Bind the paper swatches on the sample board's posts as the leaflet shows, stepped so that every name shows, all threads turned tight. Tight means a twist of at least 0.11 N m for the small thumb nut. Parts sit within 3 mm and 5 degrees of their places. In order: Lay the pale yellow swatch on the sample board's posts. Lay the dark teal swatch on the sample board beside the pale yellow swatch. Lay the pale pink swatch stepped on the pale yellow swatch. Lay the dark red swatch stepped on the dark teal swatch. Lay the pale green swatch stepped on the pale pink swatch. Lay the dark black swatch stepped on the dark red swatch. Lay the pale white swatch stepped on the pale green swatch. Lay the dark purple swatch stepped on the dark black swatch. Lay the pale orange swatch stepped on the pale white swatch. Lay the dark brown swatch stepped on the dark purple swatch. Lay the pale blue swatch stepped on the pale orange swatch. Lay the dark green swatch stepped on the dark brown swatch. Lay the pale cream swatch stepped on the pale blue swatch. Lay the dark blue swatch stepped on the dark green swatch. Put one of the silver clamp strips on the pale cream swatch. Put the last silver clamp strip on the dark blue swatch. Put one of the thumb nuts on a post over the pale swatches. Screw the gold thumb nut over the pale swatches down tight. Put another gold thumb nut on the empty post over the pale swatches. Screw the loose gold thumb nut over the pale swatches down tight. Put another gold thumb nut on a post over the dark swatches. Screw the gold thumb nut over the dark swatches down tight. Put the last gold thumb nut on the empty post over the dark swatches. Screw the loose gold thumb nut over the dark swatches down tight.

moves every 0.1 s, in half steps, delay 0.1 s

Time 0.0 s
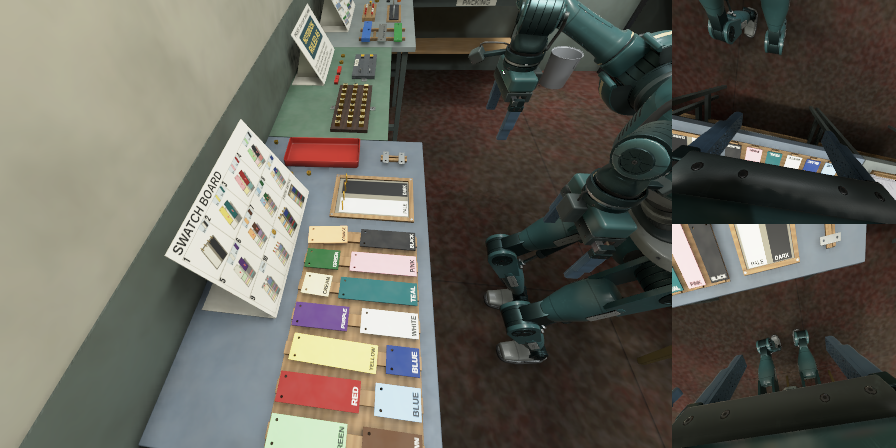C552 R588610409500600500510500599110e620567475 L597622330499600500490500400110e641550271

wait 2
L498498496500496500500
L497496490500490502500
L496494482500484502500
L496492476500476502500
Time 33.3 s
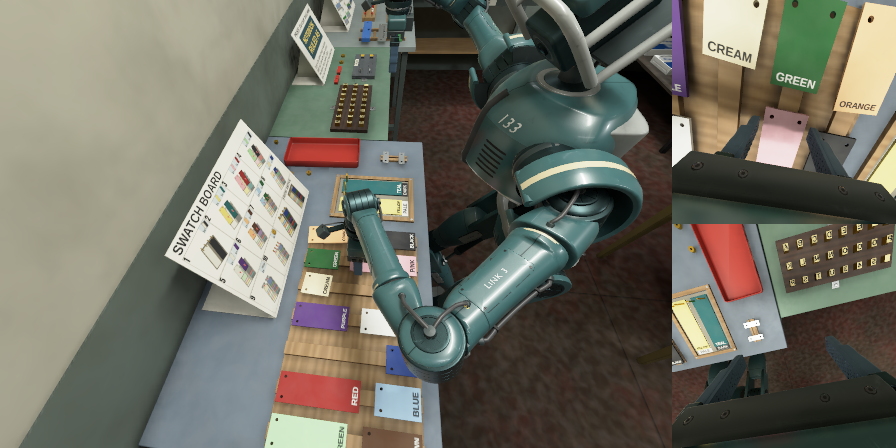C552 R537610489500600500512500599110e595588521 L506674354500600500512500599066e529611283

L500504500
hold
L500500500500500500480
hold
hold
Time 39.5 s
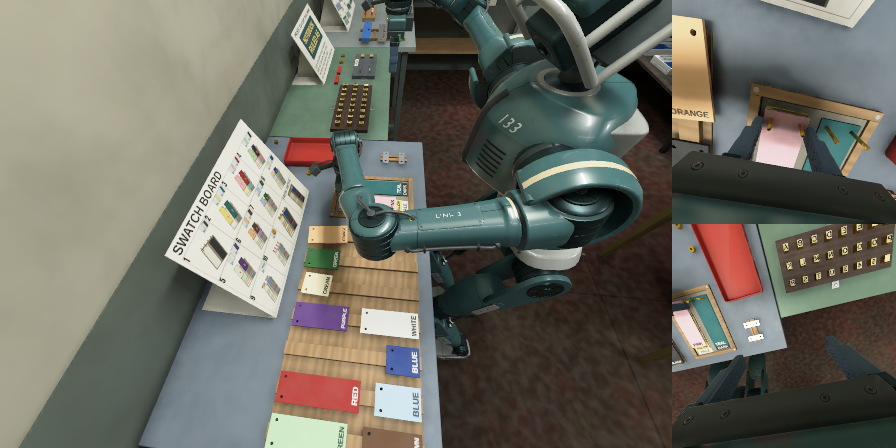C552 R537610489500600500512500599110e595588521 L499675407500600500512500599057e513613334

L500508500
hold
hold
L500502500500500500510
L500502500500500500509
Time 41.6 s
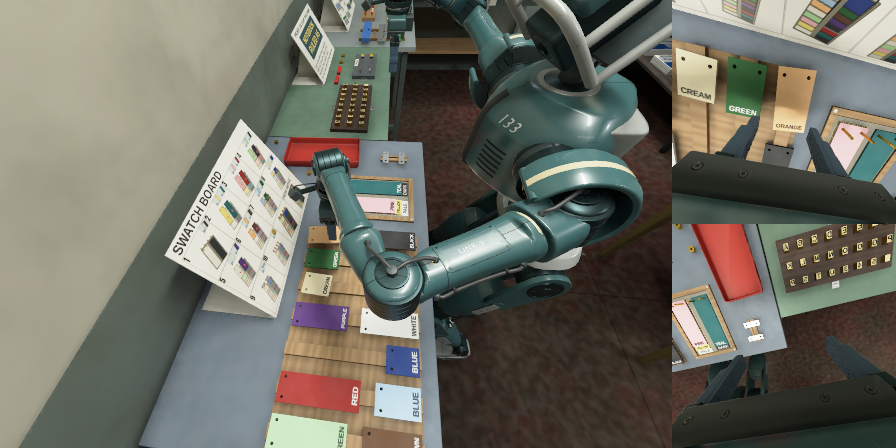C552 R537610489500600500512500599110e595588521 L489662368500600501512500599066e520606297

L476504401
L476504401
L476504401
L476502401
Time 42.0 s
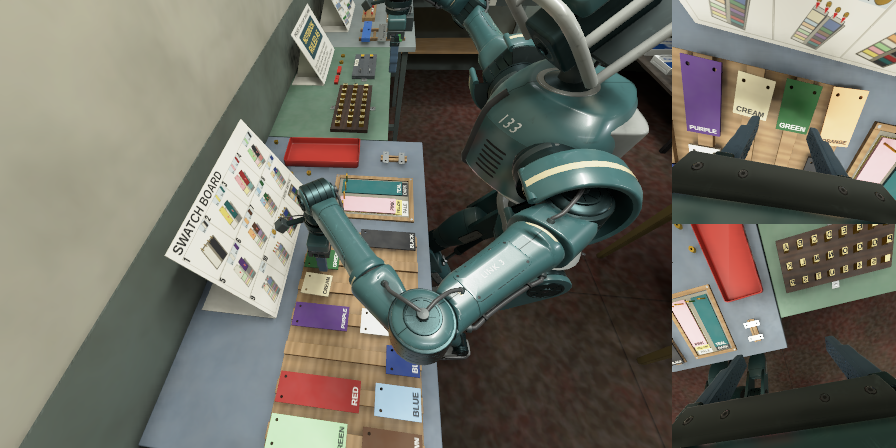C552 R537610489500600500512500599110e595588521 L484662346500600500512500599066e528605283

L476502401
L476504401e534490463
L474504401
L474502399
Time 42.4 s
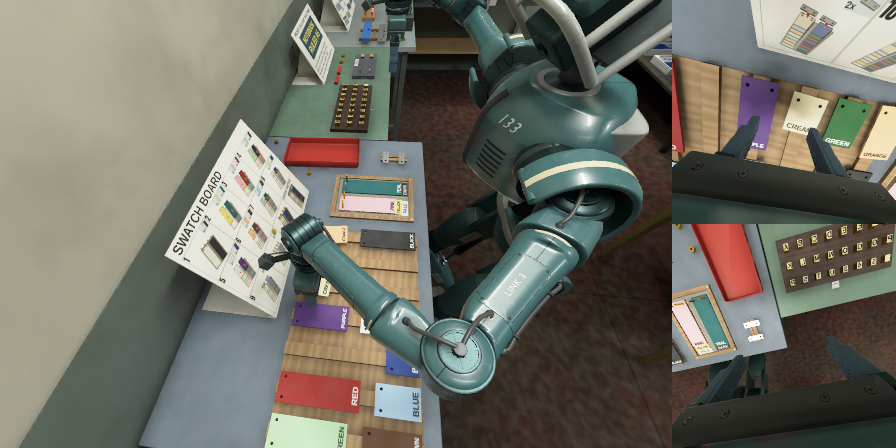C552 R537610489500600500512500599110e595588521 L479663324500600500512500599066e536604274

L476504401
L476504401
L476504401
L476504401
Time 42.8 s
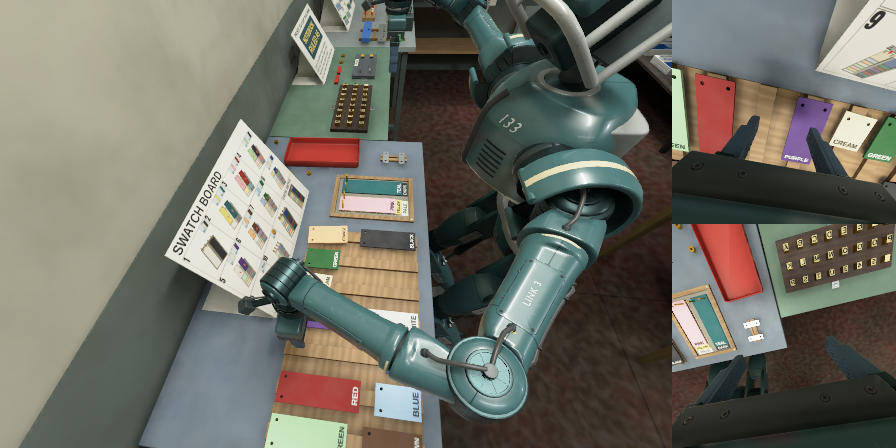C552 R537610489500600500512500599110e595588521 L473664302500600500512500599066e542604270

L477504406
L478506414
L485514439
L492524471
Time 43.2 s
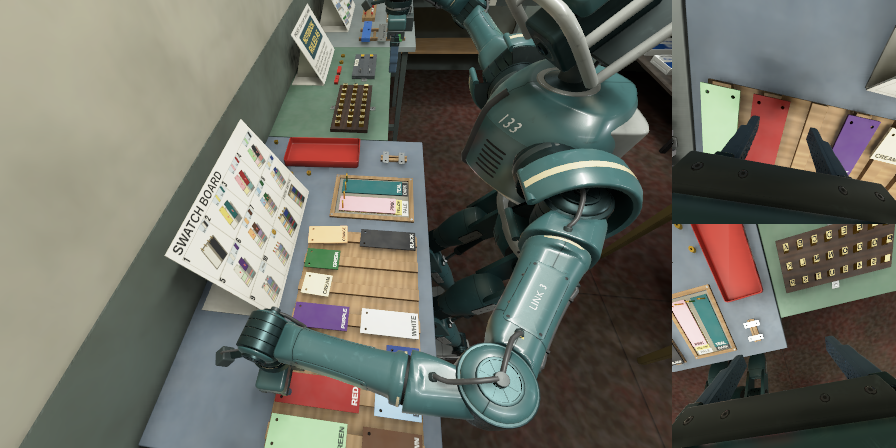C552 R537610489500600500512500599110e595588521 L468666281500600500512500599066e542604269

L497524492
hold
hold
hold
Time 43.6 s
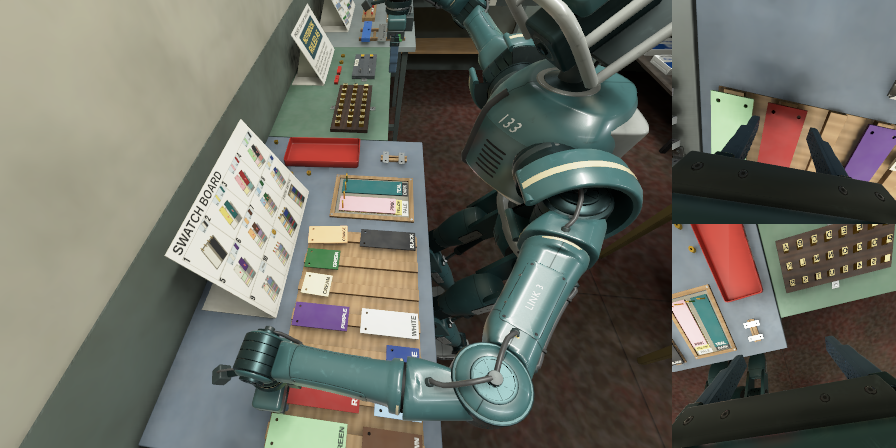C552 R537610489500600500512500599110e595588521 L468669280500600500512500599066e542605269

hold
hold
L498512500
L498522502
L498526502
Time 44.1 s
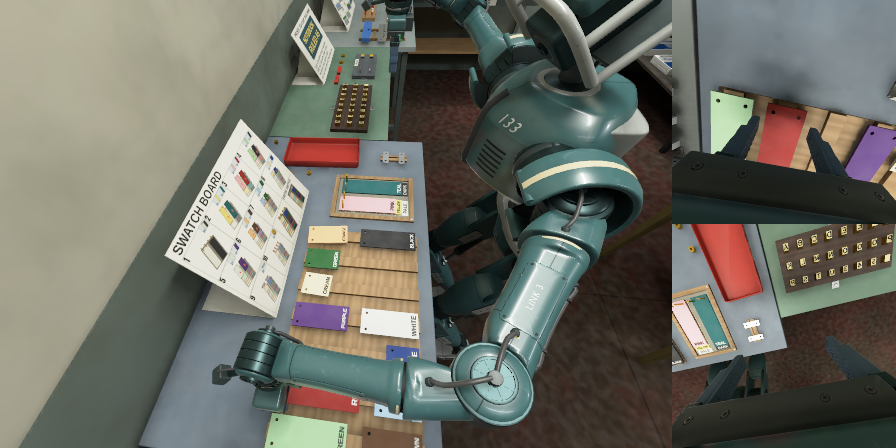C552 R537610489500600500512500599110e595588521 L468671280500600500512500599066e542606270

L498522502
hold
L500504500
L500500500500498500480
